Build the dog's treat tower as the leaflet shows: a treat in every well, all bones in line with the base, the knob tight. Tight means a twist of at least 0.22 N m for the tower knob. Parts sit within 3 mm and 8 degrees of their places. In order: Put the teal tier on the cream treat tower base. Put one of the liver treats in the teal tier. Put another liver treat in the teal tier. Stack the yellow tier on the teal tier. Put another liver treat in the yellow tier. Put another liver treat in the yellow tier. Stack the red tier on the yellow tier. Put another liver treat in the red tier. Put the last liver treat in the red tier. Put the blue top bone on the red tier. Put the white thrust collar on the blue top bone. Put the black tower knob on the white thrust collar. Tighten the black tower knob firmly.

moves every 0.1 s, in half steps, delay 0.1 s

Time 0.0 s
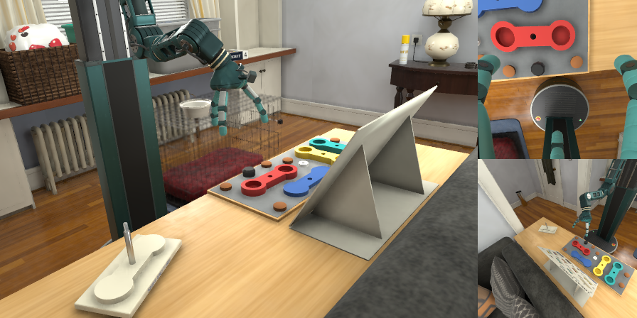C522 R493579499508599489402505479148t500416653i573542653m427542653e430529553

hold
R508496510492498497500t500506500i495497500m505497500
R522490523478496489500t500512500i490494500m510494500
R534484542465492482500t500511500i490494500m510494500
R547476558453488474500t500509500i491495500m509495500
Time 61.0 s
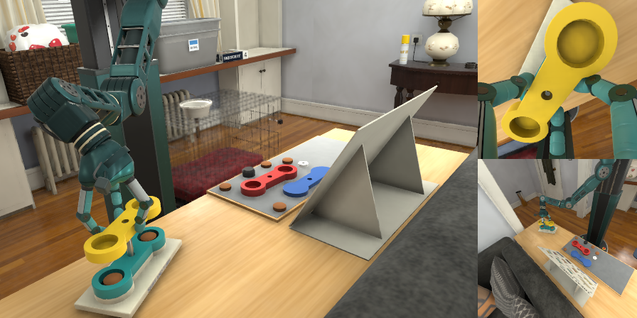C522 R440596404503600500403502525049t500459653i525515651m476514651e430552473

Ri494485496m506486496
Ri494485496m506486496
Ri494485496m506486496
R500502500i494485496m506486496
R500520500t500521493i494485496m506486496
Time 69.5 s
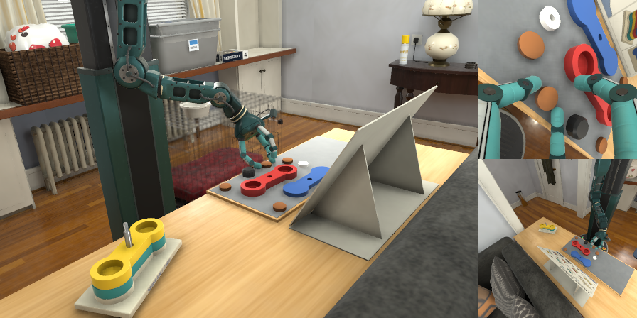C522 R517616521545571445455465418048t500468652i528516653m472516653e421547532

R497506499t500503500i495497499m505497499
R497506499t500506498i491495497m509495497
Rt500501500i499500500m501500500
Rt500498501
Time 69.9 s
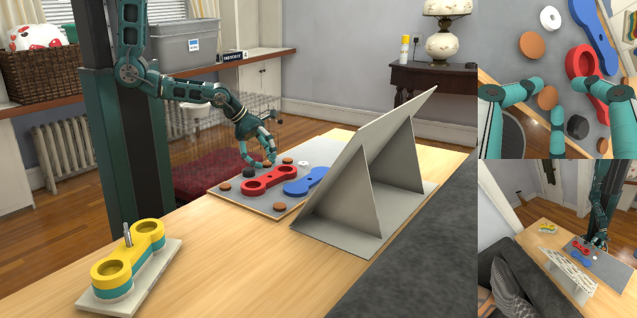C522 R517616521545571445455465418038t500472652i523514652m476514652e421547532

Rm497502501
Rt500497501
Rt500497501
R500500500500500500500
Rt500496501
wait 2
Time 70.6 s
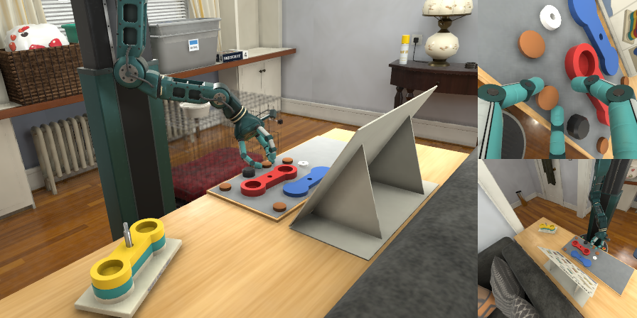C522 R516616521545571445455465418042t500471652i525514652m474515652e421547532

Rt500497501
Rt500493501i503502500m497502500
hold
Rt500492501
hold
R500496500
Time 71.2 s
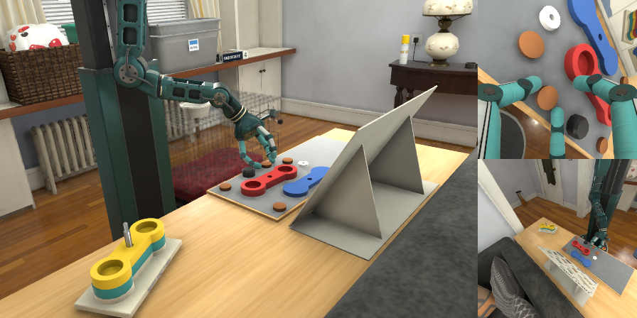C522 R516616521545571445455465418048t500468652i528516652m472516652e421547532

R500476500t500494502
R500452500
R501430502496500495500t500502500
R498432505493500494500t500505499
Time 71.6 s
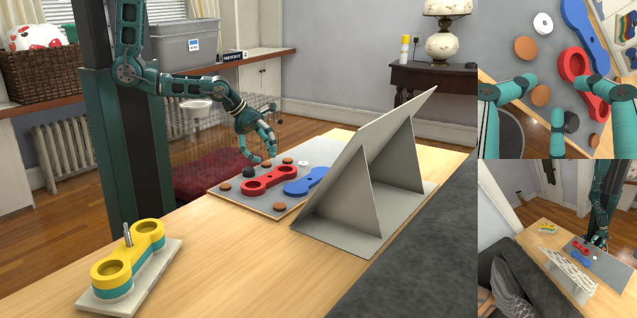C522 R516609521545571445455465418052t500462654i528516652m471516652e419547532

R488470513497500499500
R485510517502502504500
R490530513502502506500
R498530505502500504500
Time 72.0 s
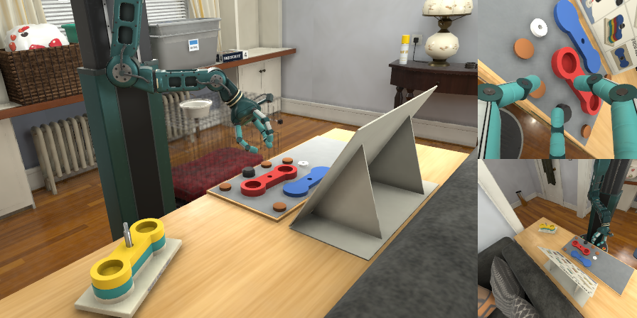C522 R514605524545570444454464419049t500467653i528516652m471516652e416546530

hold
R500504500
hold
hold
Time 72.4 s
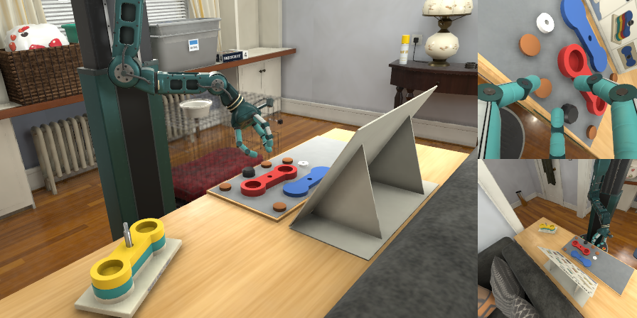C522 R514608524544571445455464418049t500467653i528516652m471516652e417546530

R509514490
R516528481
R515532483
R507528491
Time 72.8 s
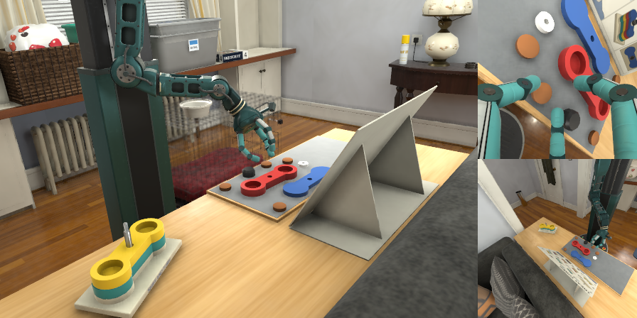C522 R516612522544571445455464418049t500467653i528516652m471516652e419547531

R503524497
R499520498
R500512500
hold
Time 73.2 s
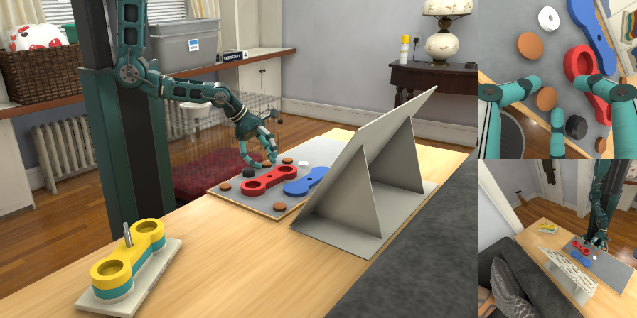C522 R517616521545570445455464418048t500468652i528516652m471516652e421547532

hold
Rt500502500i498499500m502499500
Ri496498499m503498499
R497506499t500506499i492495498m508496498
R497506499t500508497i488493496m511493496
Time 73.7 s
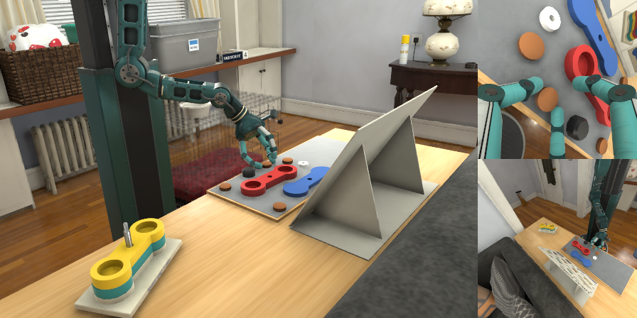C522 R517616521545570445455465418043t500471652i525515652m474515652e421547532

Rt500508498m510494497
Rt500500501i501501500m501499500
Rt500500501
Rt500502500i502501501m503498499
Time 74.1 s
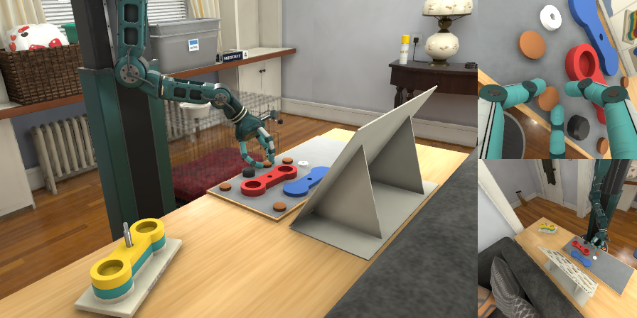C522 R517617521545570445455465418032t500474651i518510650m477513651e421547532

R499504498t500503499i498499500m505497498
Rt500506498i494497498m509495497
Ri495497498
Rt500507498i495497498m510494496
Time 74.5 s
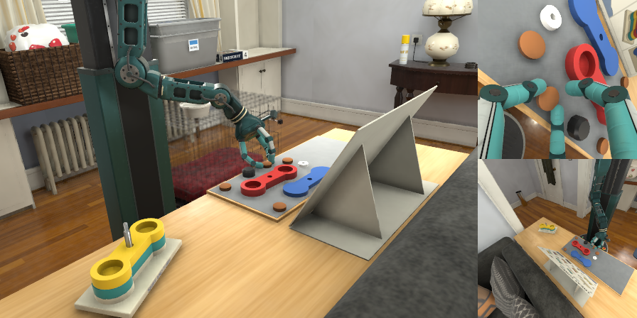C522 R517617521545570445455465418030t500475651i516509649m477513651e421547532

hold
hold
hold
R501476497
R503452490501502502500
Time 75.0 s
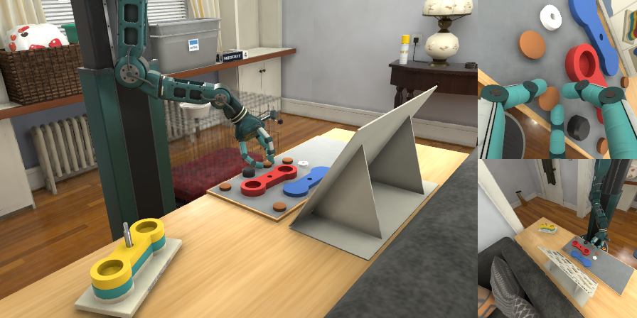C522 R517616521544571445455464418027t500476651i513507648m478513651e421547532

R510442461501512502500t500506498i501501501m508496497
R515452425500522504500t500503499i505503502m504498499
R513470398500528506500
R501488385500530506500i503502502m505497499
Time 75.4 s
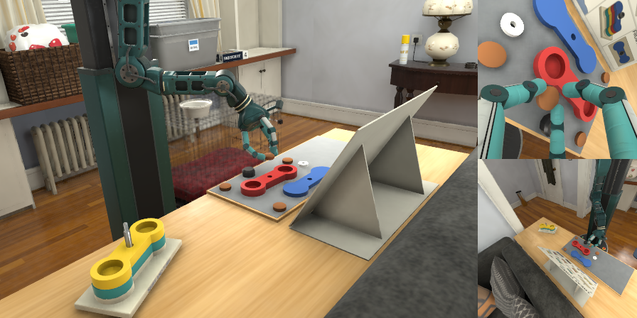C522 R518606510537572441447464423029t500475652i515509649m478513652e422547535

R482496382500528504500t500505498i499500500m507496498
R464496385498524501500t500506498i497498499m508495497
R445492391498522496500t500507498i496498498m509495496
R433488398498518494500t500507497i496498498m510494495
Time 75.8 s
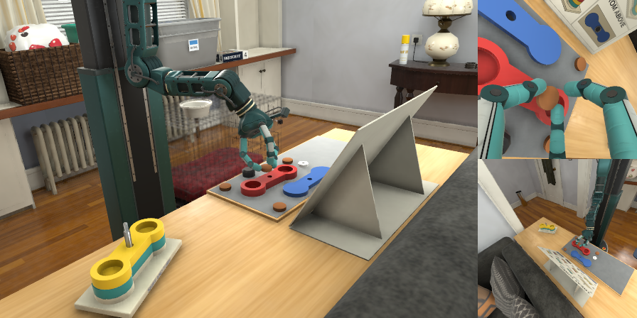C522 R513605485524573436434463434029t500475652i515509649m478513652e428548538

R425486405496516495500m510494496
R420486409494516496500m509495496
R417488413495516498500
R413490414496514502500
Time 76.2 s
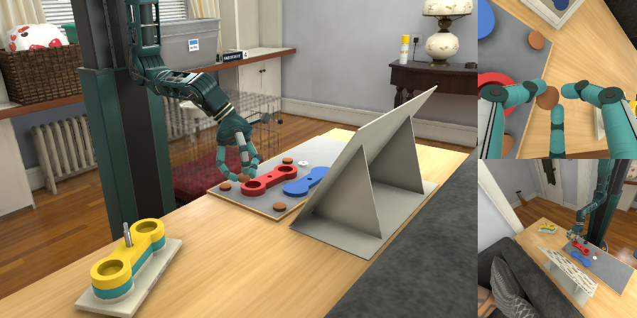C522 R497601465519571432426465443026t500475652i512507648m478513651e430548544

R413490412499512503500
R413492412501512502500
R415492412501512502500
R415492412501512502500
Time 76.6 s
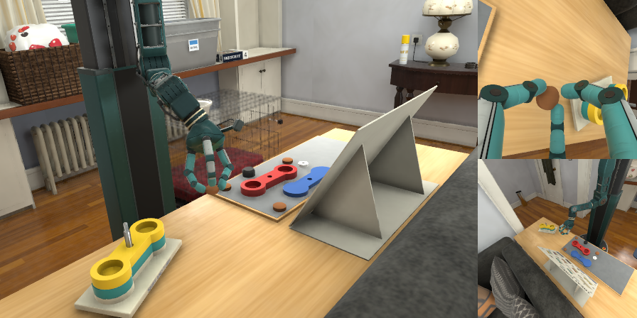C522 R478599447513571431421465449026t500475651i512507648m478513651e436549542

R415490412501512502500
R415490413500510500500
R420494420498510501500
R430500433498508501500
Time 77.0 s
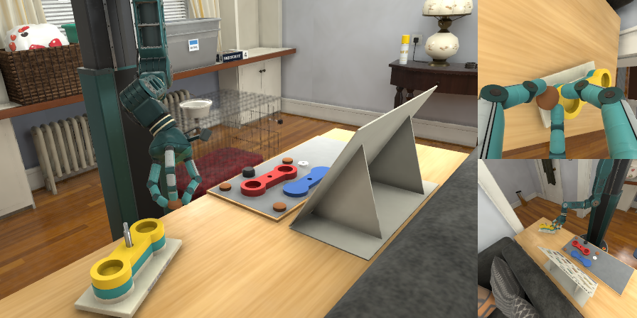C522 R459597428508571430418465455026t500475651i512507648m478513651e439549529

R447508450501506502500
R463516467501506502500t500506498i502501501m507496497
R480520482t500503499i505503502m503497499
R491520493t500502500i506503503m502498500
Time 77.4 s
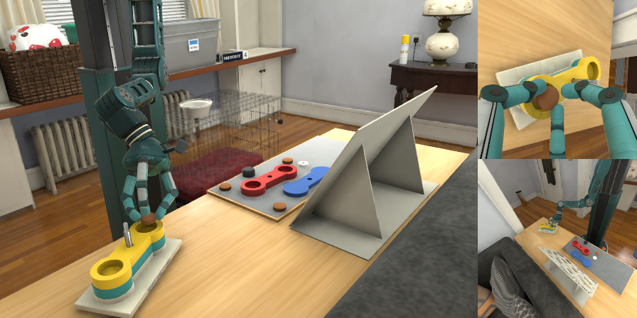C522 R449600419505571430416465459027t500475652i513508648m478513651e437547518

R497512499m503498499
Rt500503499
Rt500505499i499500500m505497498
hold
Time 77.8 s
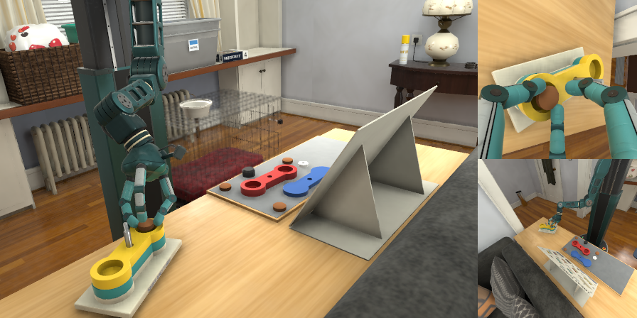C522 R448602418504571429416464459032t500474652i518510651m477513652e437547517

R500500500
hold
R497500499t500503499m504497499
Rt500501500m501499500
Rt500499500i501500500m499500500
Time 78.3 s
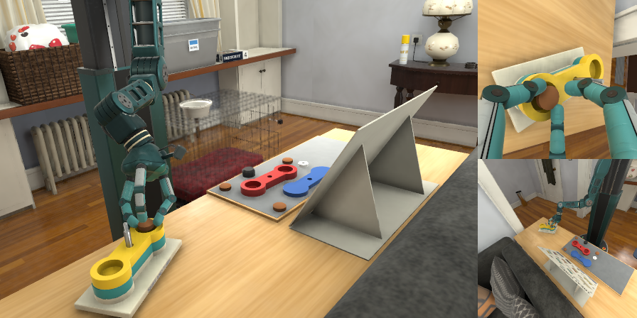C522 R448602418504571429416464459031t500475653i517510651m477513652e437547517

Rt500499500i502501500
Rt500498499i503501500m498501499
Rt500497500i503502500m498501500
Rt500495500i504502500m496502500
Rt500495500
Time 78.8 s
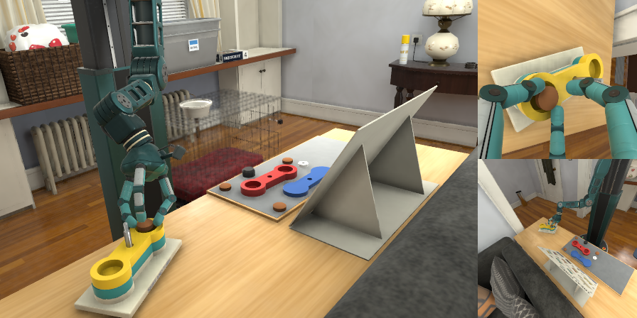C522 R448602418504571429416464459036t500473652i519511651m475514652e437547517

Rt500495500
Rt500495501
R503498501t500493501i504502501m497502500
R505478502i505503501m496502500
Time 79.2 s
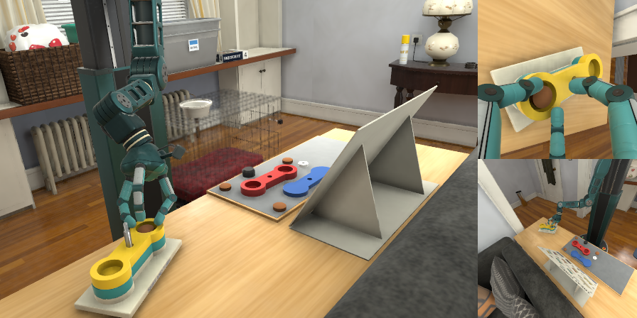C522 R448602418504571429416464459041t500470652i522513651m473516652e437547517

R515458509498498501500t500494501i505503501m498501500
R536456531495494504500t500500501i503502501m501499500
R563470559494490507500t500503500i502501501
R578488576492486507500
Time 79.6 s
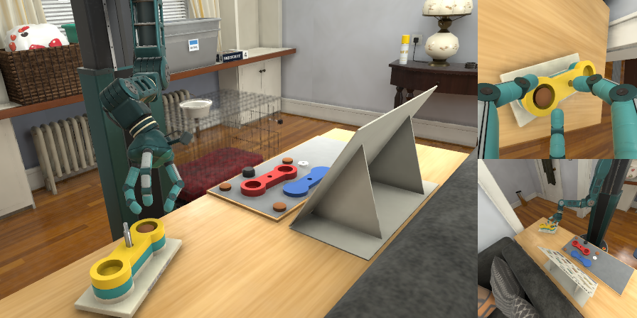C522 R453594422505570428418462457051t500465653i527516652m471517652e438548521

R586502584491484506500
R587510586493482505500
R586512584494482507500
R585514582496480506500
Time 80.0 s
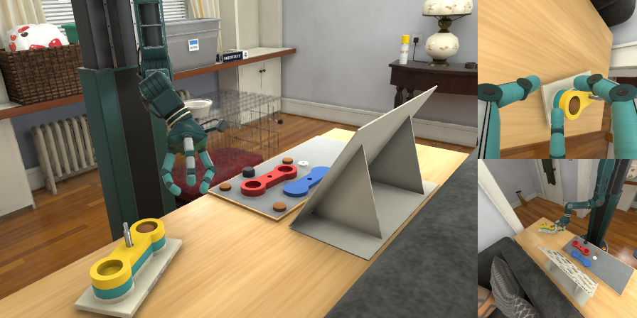C522 R472595440510566426426456450049t500467653i528516652m472516652e438549537

R588512583497480503500
R588512583499480503500
R588512583501480502500
R584512585503480501500
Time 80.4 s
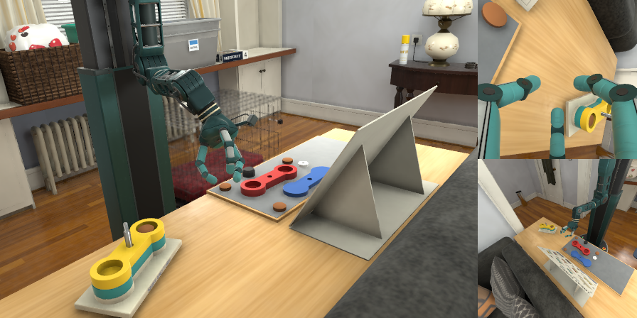C522 R491597458518565426435452441049t500467653i528516652m472516652e432548544

R580514591503480501500
R573514596504480500500
R567514600506480500500
R561512603506478500500
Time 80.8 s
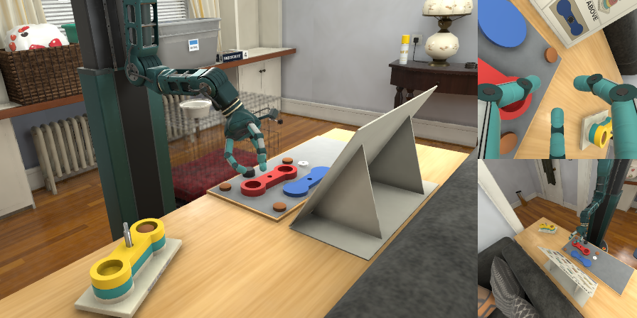C522 R508600478527567431444452432049t500467653i528516652m472516652e428548542

R558512606506478498500
R554510607507476497500
R551508609507476495500
R547508610509476494500
